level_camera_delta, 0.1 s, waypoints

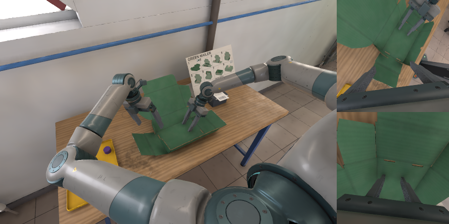R 92 744 637, -38 90 -21, 48 0 -88, 56. L -112 595 528, 28 96 1, 89 -25 -39, 124. Base. Camera 762, -2 70 72, 100 3 0

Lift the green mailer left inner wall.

R504519498501500498501 L508509517506557515500 B500500500
